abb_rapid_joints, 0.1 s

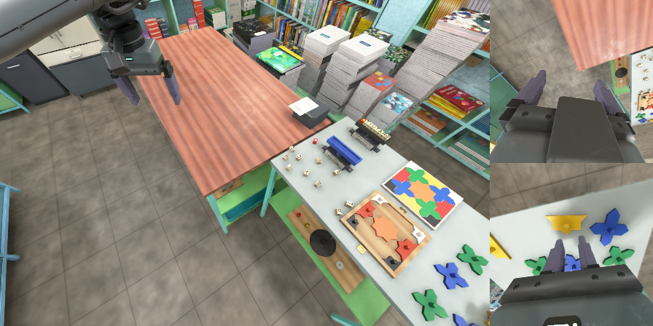R joints 24 133 -74 117 -38 19 59, 135 -638 853, 0 0 -100, -51 86 0, 28. L joints 134 4 -146 53 -84 64 119, 604 214 1128, 0 0 -100, 0 -100 0, 94. Torso joints 539. Base. Camera 229 -1 1418, 53 -1 -85, -2 -100 0
T_ROB_R: MoveAbsJ [24.3,133.4,-73.7,117.3,-37.5,18.8,58.9], vmax, fine, tool0;
T_ROB_R: g_MoveTo 28.5;
T_ROB_L: MoveAbsJ [133.6,4.2,-146.4,53.1,-83.7,63.6,119.1], vmax, fine, tool0;
T_ROB_L: g_MoveTo 94.0;
Set_torso [539.2];
Set_base [0.0,0.0,0.0];

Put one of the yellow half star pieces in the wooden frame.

T_ROB_R: MoveAbsJ [24.6,133.6,-77.3,114.8,-35.6,20.0,54.9], vmax, fine, tool0;
T_ROB_L: MoveAbsJ [133.6,4.1,-146.5,53.0,-83.7,63.7,119.1], vmax, fine, tool0;
